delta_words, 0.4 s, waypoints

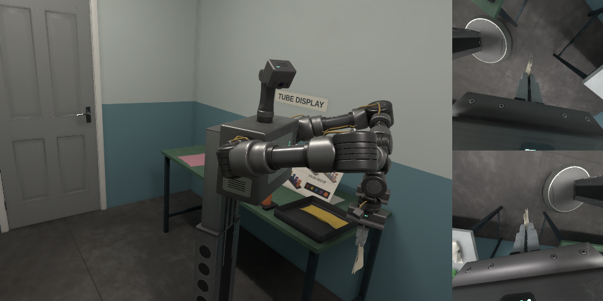R 480 554 883, 0 100 0, -86 -1 51, 3. L 585 555 1065, 0 100 0, 86 0 -51, 3. Base. Camera 1636, 2 30 95, 100 -7 0

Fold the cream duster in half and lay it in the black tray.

R away 1 tipaway 0 open 1 L up 1 tipaway 0 open 2 B500500647
